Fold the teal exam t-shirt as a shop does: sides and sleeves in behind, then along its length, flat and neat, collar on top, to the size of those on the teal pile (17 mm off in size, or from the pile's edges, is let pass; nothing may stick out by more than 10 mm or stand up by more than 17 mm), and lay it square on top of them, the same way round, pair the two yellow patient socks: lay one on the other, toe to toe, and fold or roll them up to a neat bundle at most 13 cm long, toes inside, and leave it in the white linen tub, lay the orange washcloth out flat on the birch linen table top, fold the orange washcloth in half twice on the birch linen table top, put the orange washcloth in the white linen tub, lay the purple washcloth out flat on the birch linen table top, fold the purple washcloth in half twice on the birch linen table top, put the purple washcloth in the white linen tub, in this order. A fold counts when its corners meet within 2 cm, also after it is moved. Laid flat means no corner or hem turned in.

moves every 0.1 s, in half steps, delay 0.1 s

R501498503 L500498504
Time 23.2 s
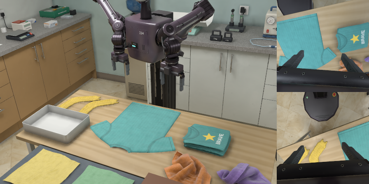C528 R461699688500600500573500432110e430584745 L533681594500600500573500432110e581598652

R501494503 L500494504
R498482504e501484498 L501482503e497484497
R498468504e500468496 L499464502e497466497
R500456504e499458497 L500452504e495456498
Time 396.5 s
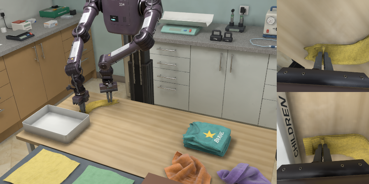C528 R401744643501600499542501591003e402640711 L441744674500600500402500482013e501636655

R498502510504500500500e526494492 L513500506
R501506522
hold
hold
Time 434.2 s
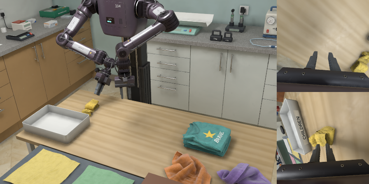C528 R421727669459574447546567558015e369655730 L470713629500600500400500497032e533605638

hold
R499498502500500500520
R496492494504496495500
R491484485510494491500
R487480479516492489500
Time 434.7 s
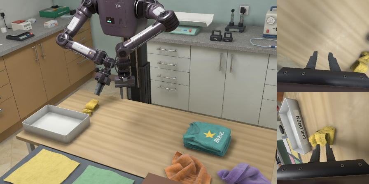C528 R420727668460576448546566560015e368655731 L470713629500600500400500497032e533605638

R484482476518490488500
R482484470518488488500e518528528
R481486468521488487500e530528511
R480492465523488486500e541526496
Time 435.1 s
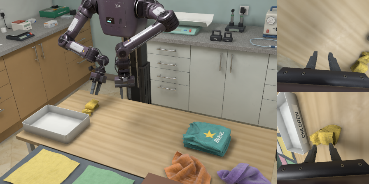C528 R417723662471585456546553571035e370661739 L470713629500600500400500497032e533605638

R480500465526488485500e541518476
R480506465525488487500e534504456
R480508465525488487500
R482512466525490487500
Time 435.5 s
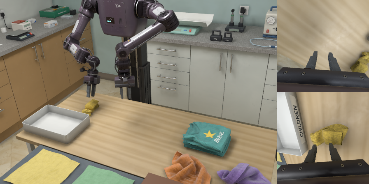C528 R413723654484594471543533584035e378665735 L470713629500600500400500497032e533605638

R482514466524490489500
R485518469524490491500
R486520472521490492500
R488520477517492492500
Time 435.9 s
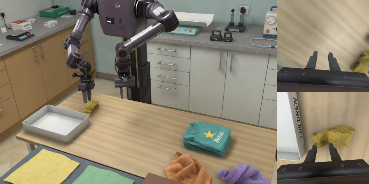C528 R409727646495599489538512592035e383659722 L470713629500600500400500497032e533605638

R488516482514494493500
R493508491
hold
hold
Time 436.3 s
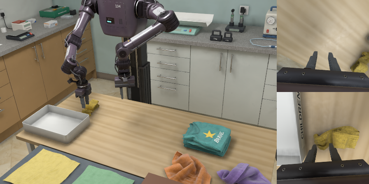C528 R407731641500600500534500594035e387654713 L470713629500600500400500497032e533605638

hold
R498500504
hold
R499498506498500499495 L498498504498500504540
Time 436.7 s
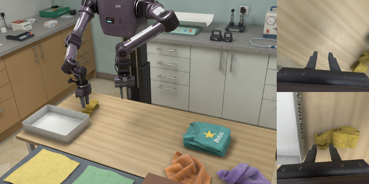C528 R407731642500600500534500594035e387654713 L470713629500600500400500497032e533605638

R500494511495502502500 L494500504500502511540
R502490516491504505500 L491500505500504515540
R503490519489502504500 L489498504501506518540
R502492520488502503495 L488500503500506520540
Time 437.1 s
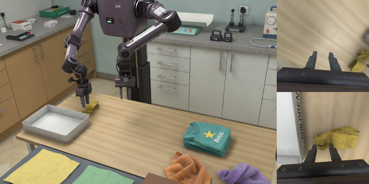C528 R407730643498600496536504593030e385656717 L469714629493600500400493498042e537606639

R502494520487504505500 L483502504501506522540
R502494520487504505495 L480504506500506524538
R504492521487504505500 L476504505500506526500
R504494521484506506495 L473504506501508527500
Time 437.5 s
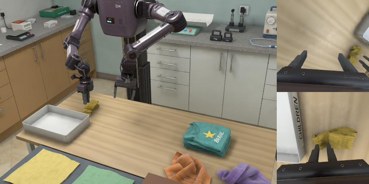C528 R408729647494599486537515592020e381660725 L466714629477597502403477503099e545608642

R505496524483506508500 L471504507501508529500
R504496526483504508495 L468506508501508529500
R505494524482504505500 L468508508502508529500
R506496522482504505497 L466508507502508531500
